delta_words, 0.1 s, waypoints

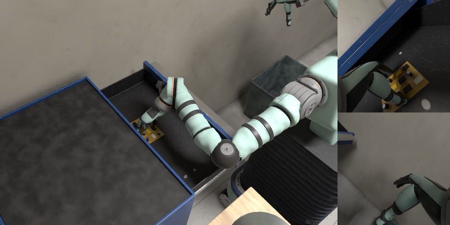R 472 697 1068, 5 100 -5, -64 7 76, 81, tips 13 -10 103, 18 89 104, 3 90 105. L -14 975 724, -5 100 6, 77 -1 64, 45, tips 12 -5 106, 13 -88 104, 5 -37 54. Camera 1824, 5 77 63, 100 -7 0

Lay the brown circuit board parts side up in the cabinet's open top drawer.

R left 1 tipaway 0 L down 5 away 1 tipaway 0 open 13t501514498i500500500m500501505
